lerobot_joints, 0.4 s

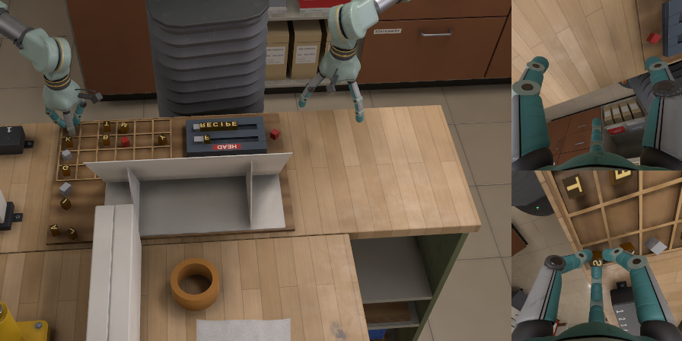R joints 111 81 -130 130 -126 87 -104, 320 -392 884, 0 0 -100, 62 -79 0, 18, tips 0 -16 147, 15 9 147, -14 8 147. L joints 104 52 -103 115 -115 102 -61, 443 260 990, 0 0 -100, 0 -100 0, 142, tips 0 82 147, 71 -41 147, -71 -41 147. Torso joints 371. Base. Camera 1572 -191 2214, -60 14 -78, 19 98 2
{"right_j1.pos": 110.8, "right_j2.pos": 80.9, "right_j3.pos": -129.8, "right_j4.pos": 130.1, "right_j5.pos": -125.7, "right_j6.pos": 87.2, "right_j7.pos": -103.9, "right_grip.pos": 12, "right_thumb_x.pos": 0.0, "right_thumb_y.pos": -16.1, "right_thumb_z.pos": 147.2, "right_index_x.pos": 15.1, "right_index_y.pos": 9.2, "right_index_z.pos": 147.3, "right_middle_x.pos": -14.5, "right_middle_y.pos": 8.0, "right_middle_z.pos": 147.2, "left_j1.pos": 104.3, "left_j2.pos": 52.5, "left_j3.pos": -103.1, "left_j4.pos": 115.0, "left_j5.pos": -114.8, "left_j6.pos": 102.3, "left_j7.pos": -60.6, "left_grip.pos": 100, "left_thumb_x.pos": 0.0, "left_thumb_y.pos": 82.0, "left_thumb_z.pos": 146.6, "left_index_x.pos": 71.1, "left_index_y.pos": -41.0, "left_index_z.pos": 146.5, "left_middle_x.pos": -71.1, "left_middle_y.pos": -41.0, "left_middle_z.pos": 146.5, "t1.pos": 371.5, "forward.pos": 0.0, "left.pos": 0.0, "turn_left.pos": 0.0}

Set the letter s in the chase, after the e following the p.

{"right_j1.pos": 114.3, "right_j2.pos": 80.9, "right_j3.pos": -127.3, "right_j4.pos": 131.6, "right_j5.pos": -123.8, "right_j6.pos": 92.8, "right_j7.pos": -103.7, "right_grip.pos": 1, "right_thumb_x.pos": 0.0, "right_thumb_y.pos": -9.8, "right_thumb_z.pos": 145.2, "right_index_x.pos": 8.1, "right_index_y.pos": 4.2, "right_index_z.pos": 144.3, "right_middle_x.pos": -10.2, "right_middle_y.pos": 6.0, "right_middle_z.pos": 144.8, "left_j1.pos": 104.3, "left_j2.pos": 52.5, "left_j3.pos": -103.1, "left_j4.pos": 115.1, "left_j5.pos": -114.8, "left_j6.pos": 102.3, "left_j7.pos": -60.6, "left_grip.pos": 100, "left_thumb_x.pos": 0.0, "left_thumb_y.pos": 82.0, "left_thumb_z.pos": 146.6, "left_index_x.pos": 71.1, "left_index_y.pos": -41.0, "left_index_z.pos": 146.5, "left_middle_x.pos": -71.1, "left_middle_y.pos": -41.0, "left_middle_z.pos": 146.5, "t1.pos": 371.5, "forward.pos": 0.2, "left.pos": 0.0, "turn_left.pos": 0.0}
